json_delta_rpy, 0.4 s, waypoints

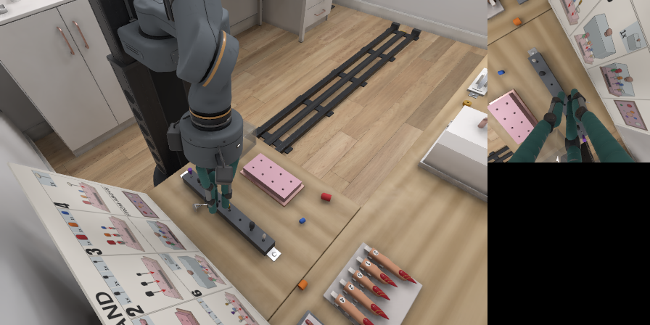R 543 -251 85, 7 -15 -99, 21 -96 17, 17. Base. Camera 805 -410 577, -46 42 -78, 71 70 -4

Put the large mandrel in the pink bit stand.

{"arm": {"position": {"x": 6.3, "y": 17.9, "z": 2.8}, "rotation": {"roll": -10.8, "pitch": 6.3, "yaw": 29.3}, "grip": 0.07}}
